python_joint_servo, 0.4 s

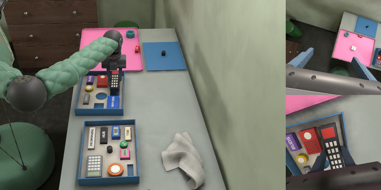R joints 106 54 -107 114 -83 83 -25, 707 -255 64, 0 0 -100, 99 -11 0, 41. L joints 137 69 -91 117 105 -103 50, 583 386 478, 43 0 -90, 0 -100 0, 110. Torso joints 546. Base. Camera 659 -1447 966, 12 75 -65, 99 -14 2
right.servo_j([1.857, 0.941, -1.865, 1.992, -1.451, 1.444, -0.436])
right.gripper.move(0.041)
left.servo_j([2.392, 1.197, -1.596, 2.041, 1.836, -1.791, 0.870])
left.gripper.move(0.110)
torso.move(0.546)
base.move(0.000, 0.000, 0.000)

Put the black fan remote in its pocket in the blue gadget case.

right.servo_j([1.826, 0.941, -1.872, 1.993, -1.477, 1.420, -0.427])
right.gripper.move(0.031)
